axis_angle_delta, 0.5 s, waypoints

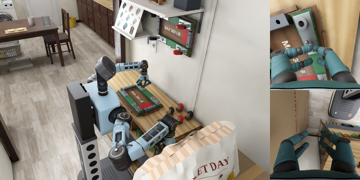R 232 -450 162, 1 0 -100, -16 99 0, 33, tips 19 -25 131, 19 25 131, -19 25 131, -19 -25 131. L 550 292 74, 0 1 -100, 96 -27 0, 0, tips 1 3 133, 19 -13 106, -19 -13 105, -19 13 106. Base. Camera -330 -1045 1129, 42 71 -57, 86 -51 1

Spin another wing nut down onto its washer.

right position: 0.0 0.0 0.0; thumb: 0.0 -0.1 0.0; index: 0.0 0.0 0.0; middle: 0.0 0.0 0.0; ring: 0.0 0.0 0.0
left position: 0.4 0.2 1.1; rotation: -0.82 0.57 0.00 0.6; thumb: -0.1 -0.2 -0.1; index: 0.0 0.0 0.0; middle: 0.0 0.0 0.0; ring: 0.0 0.0 0.0
base: 0.0 0.0 0.0
